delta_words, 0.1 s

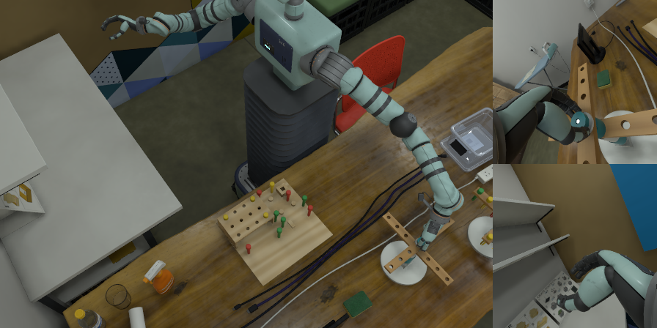R -549 1228 1283, -81 22 -55, -59 -15 80, 42, tips 13 12 104, 18 67 105, 3 67 105. L 575 1563 578, 0 100 0, 40 0 91, 24, tips 13 -20 104, 18 -57 105, 3 -57 105. Base. Camera 1809, -2 87 50, 100 3 0

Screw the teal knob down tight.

R right 0 open 1i500500500m500500500 L up 1 tipaway 0 close 15t499495499i500504499m500503499 B500500500
